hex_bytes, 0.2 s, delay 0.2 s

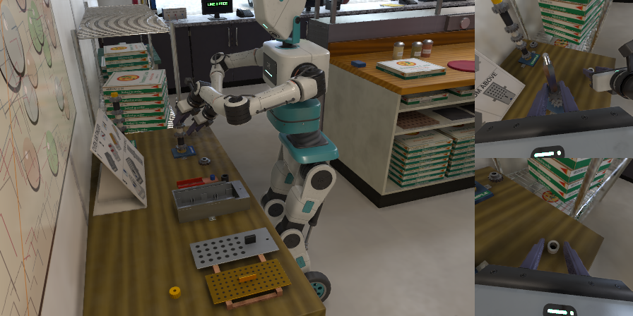R -253 793 1852, -53 71 47, 66 0 75, 50. L -285 652 1642, -51 71 49, 69 0 73, 29. Base. Camera 818, -1 46 89, 100 3 0

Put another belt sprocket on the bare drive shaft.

7FE803804800800800EC97F28057FD8038078019CC800800800
